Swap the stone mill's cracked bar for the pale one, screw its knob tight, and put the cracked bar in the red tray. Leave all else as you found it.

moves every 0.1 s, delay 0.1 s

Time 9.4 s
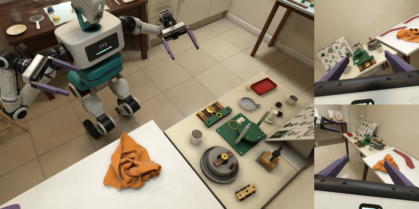C553 R414655397592537491490501400128e328700392 L540665460537527411408526470128e513703570

hold
R500498500 L500498500
R500492500e500492500 L500492500e500492500
R500484500e501485500 L500484500e499484500
R500478500e500478500 L500478500e500478500
R500474500e498473499 L500474500e503474500
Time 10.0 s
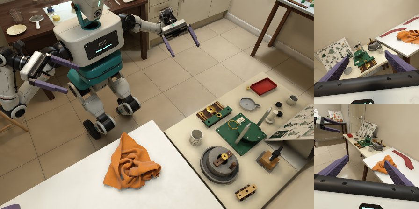C553 R414650397592537491490501400128e328696392 L540660460537527411408526470128e513699570

R500475500e498474499 L500475500e503475500
R500478500e499477499 L500478500e501478500
R500480500e500480500 L500480500e500480500
R500480500e500481500 L500480500e500480500
R500481500e501481500 L500481500e499481500
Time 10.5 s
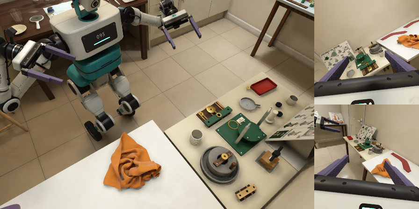C553 R414637397592537491490501400128e327683391 L540647460537527411408526470128e514686570

R500481500e501481500 L500481500e499481500
R500482500e501483501 L500482500e499482500
R500487500e503488502 L500486500e496487500
R500494500e503495502 Le496494500
hold
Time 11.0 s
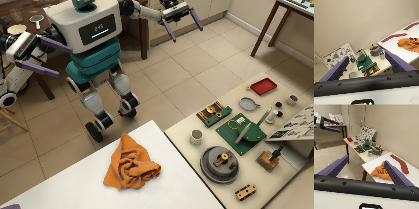C553 R414628397592537491490501400128e327673391 L540638460537527411408526470128e513676570

hold
R500499500
hold
hold
B502500504
B506500512
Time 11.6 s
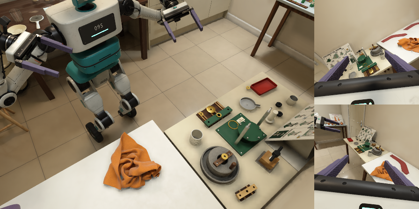C553 R414628397592537491490501400128e328673392 L540638460537527411408526470128e513676570

B510500523
B515500532
R501500500 L500500501 B519501540
B523501548
B526501556
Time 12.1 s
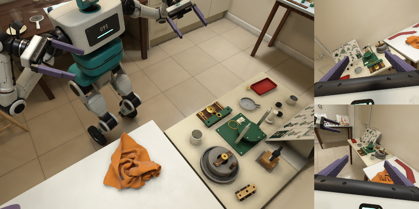C553 R431628394593537502502501400128e343673381 L549638471547527416412526459128e510676576

R501500500 L501500500 B529502563
B532502568
L501500501 B534502573
B535503576
B536503578
